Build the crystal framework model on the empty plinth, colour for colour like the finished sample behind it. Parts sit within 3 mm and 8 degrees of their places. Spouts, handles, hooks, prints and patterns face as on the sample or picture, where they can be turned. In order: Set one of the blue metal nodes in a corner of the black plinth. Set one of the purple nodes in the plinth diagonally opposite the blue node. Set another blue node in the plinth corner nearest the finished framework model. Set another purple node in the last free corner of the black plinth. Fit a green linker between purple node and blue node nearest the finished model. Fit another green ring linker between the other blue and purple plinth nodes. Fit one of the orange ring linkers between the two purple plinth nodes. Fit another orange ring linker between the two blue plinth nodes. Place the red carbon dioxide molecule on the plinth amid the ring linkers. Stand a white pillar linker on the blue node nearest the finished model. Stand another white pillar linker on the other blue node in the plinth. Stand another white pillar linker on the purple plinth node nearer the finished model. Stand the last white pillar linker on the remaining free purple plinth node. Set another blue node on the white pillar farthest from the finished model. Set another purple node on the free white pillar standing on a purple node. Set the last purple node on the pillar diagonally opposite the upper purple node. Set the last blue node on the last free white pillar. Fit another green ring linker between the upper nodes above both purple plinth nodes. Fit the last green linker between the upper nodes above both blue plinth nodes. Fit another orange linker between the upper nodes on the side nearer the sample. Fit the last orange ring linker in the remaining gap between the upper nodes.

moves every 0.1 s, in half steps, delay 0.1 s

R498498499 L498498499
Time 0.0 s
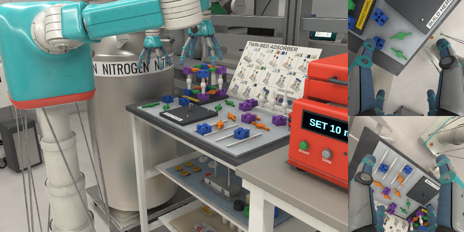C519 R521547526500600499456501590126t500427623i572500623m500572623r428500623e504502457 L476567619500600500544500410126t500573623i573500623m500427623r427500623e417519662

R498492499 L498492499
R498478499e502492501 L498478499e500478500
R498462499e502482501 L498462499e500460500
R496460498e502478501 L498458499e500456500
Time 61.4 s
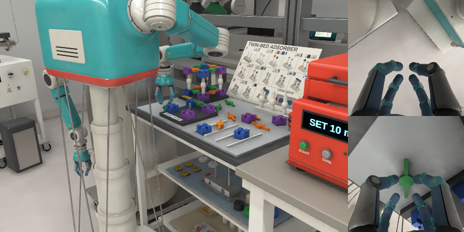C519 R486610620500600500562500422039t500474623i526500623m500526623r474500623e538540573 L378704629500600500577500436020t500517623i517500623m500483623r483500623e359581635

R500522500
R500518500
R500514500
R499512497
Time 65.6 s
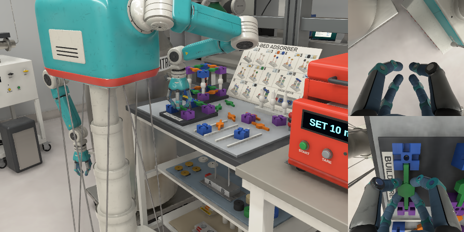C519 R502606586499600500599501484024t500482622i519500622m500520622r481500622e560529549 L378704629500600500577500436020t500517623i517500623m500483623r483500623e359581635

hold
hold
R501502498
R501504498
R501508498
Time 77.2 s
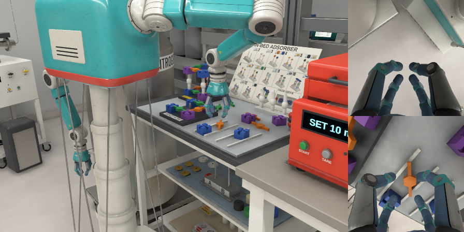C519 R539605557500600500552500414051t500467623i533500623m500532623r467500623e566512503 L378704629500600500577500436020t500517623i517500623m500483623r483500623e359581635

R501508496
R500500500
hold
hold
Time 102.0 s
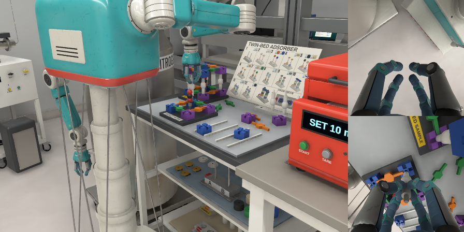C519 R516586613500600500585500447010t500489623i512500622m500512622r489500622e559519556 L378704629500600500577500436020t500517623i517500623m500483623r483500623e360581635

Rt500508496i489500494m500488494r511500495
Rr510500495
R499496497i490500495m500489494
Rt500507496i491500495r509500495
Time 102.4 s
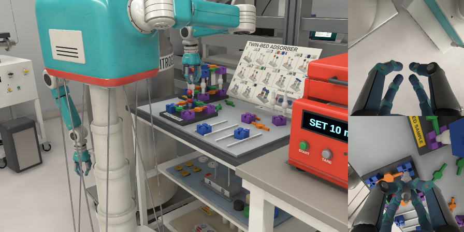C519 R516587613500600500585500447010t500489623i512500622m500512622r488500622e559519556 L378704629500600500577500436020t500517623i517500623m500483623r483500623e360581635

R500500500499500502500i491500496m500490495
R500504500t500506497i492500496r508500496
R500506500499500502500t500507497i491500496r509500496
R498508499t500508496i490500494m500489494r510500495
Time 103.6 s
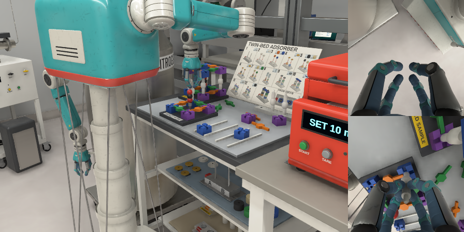C519 R516592613499600500585501447010t500489622i512500622m500512622r488500622e558522556 L378704629500600500577500436020t500517623i517500623m500483623r483500623e360581635

Rt500512493i484500490m501483490r516500491
Rt500513493i483500490m501482490r517500490
Rt500513492i482500489m501481489r518500489
Rt500509496i488500494m500487494r512500494
R501502496t500502499i497500499m500497499r503500499
R501500496t500499500i501500500m500501500r499500500
R501498498t500498500i502500500m500502500r498500500
R501490498t500497500i503500500m500503500r497500500
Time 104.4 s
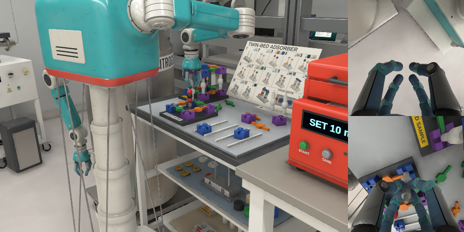C519 R516592613499600500585501447012t500488623i513500622m500513622r488500622e558522556 L378704629500600500577500436020t500517623i517500623m500483623r483500623e360581635

R501474498t500495500i504500500m500505500r495500500
R500454500t500495500i505500500m500505500r495500500
R501438498t500496500i504500501m500503501r496500501
R508434495m500502501
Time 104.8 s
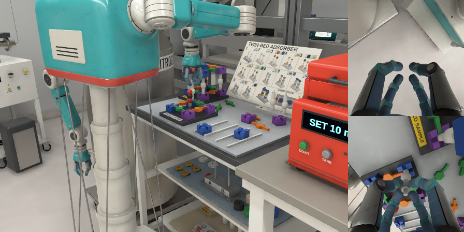C519 R516585613499600500585501447022t500482623i517500622m500518622r483500622e559517556 L378704629500600500577500436020t500517623i517500623m500483623r483500623e359581635

R530452488
R553476484t500499500r499500500
R578494476i501500500r499500500e522482448
R592504473
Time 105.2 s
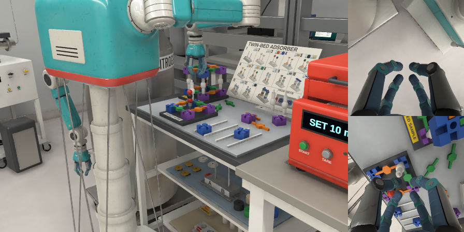C519 R525577610499600500585501447025t500481623i519500623m500519623r481500623e563512548 L378704629500600500577500436020t500517623i517500623m500483623r483500623e359581635

R597506471
R598508469
R600508470
R600508470501500498500
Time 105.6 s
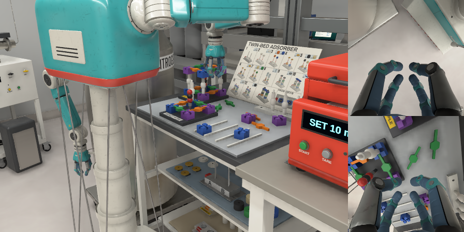C519 R543579605499600500585501447025t500480623i520500623m500519623r480500623e566511538 L378704629500600500577500436020t500517623i517500623m500483623r483500623e359581635

R600508470
R598508469
R598508469
R599506472
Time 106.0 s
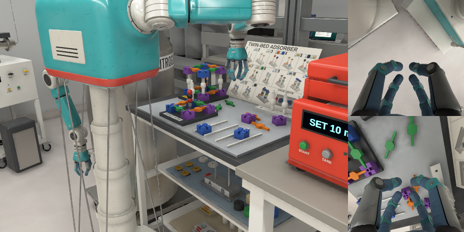C519 R568581598499600500585501447025t500480623i520500623m500519623r480500623e568510527 L378704629500600500577500436020t500517623i517500623m500483623r483500623e359581635

R599508472501500498500
R597508471
R591508471
R578510475
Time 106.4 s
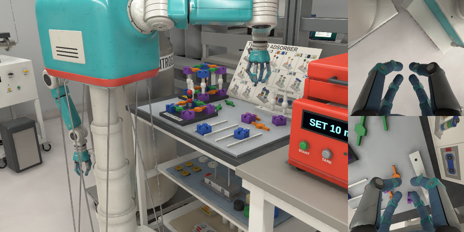C519 R587583592500600500585500447025t500480623i520500623m500519623r480500623e568511525 L378704629500600500577500436020t500517623i517500623m500483623r483500623e359581635

R553516484
R529518492
R510512497
hold
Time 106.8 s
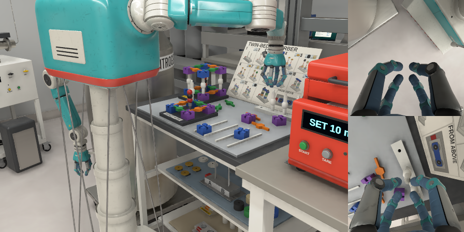C519 R599587589500600500585500447025t500480623i520500623m500519623r480500623e568514526 L378704629500600500577500436020t500517623i517500623m500483623r483500623e359581635

hold
hold
hold
R501514498
R501532496
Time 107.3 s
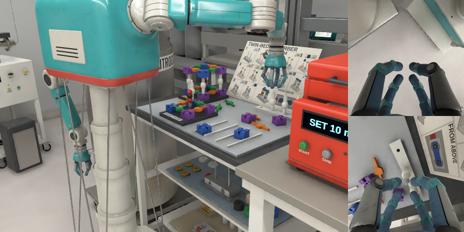C519 R600588589500600500585500447025t500480623i520500623m500519623r480500623e568515527 L378704629500600500577500436020t500517623i517500623m500483623r483500623e359581635

R499542497
R498540499
R499532497
R501520498
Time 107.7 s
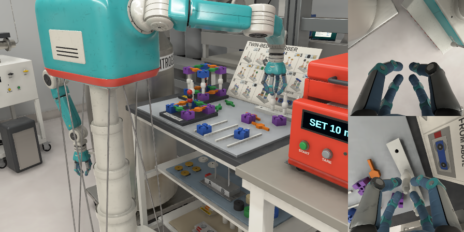C519 R600596588500600500585500447025t500480623i520500623m500519623r480500623e567519528 L378704629500600500577500436020t500517623i517500623m500483623r483500623e359581635

R501508498
hold
hold
hold
Rt500504500i495500500m500495500r505500500
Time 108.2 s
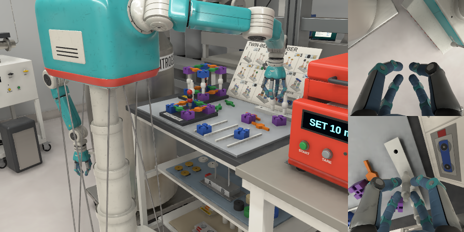C519 R600599588500600500585500447025t500480623i520500623m500519623r480500623e567521529 L378704629500600500577500436020t500517623i517500623m500483623r483500623e359581635

hold
Rt500504500i495500500m500495500r505500500
Rt500504500i495500500m500496500r505500500
Rt500503498i494500497m500494497r506500497
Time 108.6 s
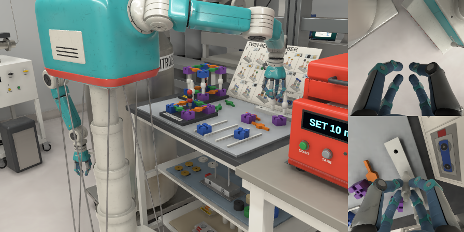C519 R600599588500600500585500447016t500485623i515500623m500515623r485500623e567521529 L378704629500600500577500436020t500517623i517500623m500483623r483500623e359581635

Rt500514492i479500487m500478487r521500487
Rt500504498i493500497m500494497r507500497
Rt500513493i480500488m500481488r520500488
Rt500523484i467500473m500468473r533500473
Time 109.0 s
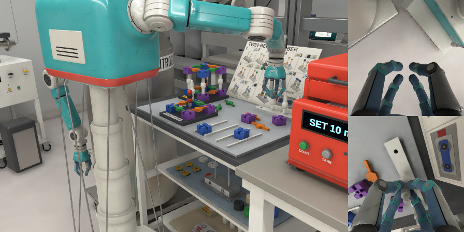C519 R600599588500600500585500447010t500488622i512500622m500511622r488500622e567521529 L378704629500600500577500436020t500517623i517500623m500483623r483500623e359581635

Rt500527479i463500465m500463465r537500465
R498486499t500525481i465500468m500465469r535500468
R497468501t500524482i466500470m500467471r534500470
R484456502t500523484i467500472m500467473r533500472
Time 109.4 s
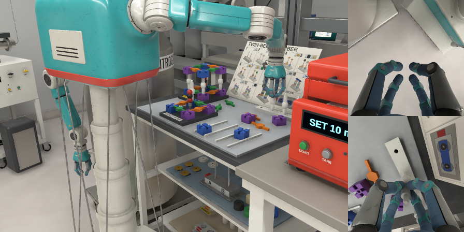C519 R600597588500600500585500447008t500489621i511500621m500510621r489500621e567520528 L378704629500600500577500436020t500517623i517500623m500483623r483500623e359581635

R460454504m500468473
R434458505t500522484i468500473r532500473e504464472
R412462505
R401462507t500522485i468500474m500469474r532500474
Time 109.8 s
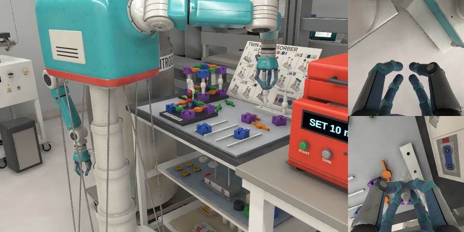C519 R589589589500600500585500447008t500489621i511500622m500510621r489500621e568514524 L378704629500600500577500436020t500517623i517500623m500483623r483500623e359581635

R396464507
R398464510
R396464509t500521485m500469475
R398464508i469500475r531500475
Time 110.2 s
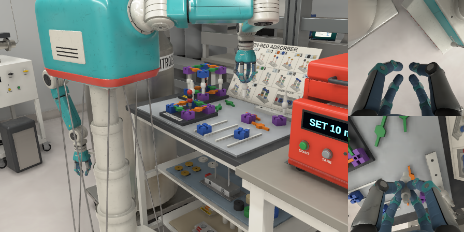C519 R567581591500600500585500447008t500489621i511500622m500510621r489500622e568509521 L378704629500600500577500436020t500517623i517500623m500483623r483500623e359581635

R398464508
R396464507
R396464507
R398464508
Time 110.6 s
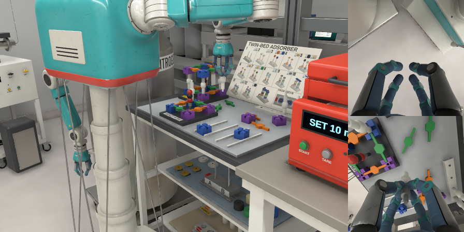C519 R545574593500600500585500447008t500489621i511500622m500510621r489500622e568506524 L378704629500600500577500436020t500517623i517500623m500483623r483500623e359581635

R398464510e494488554
R398464510
R396468507
R396478507
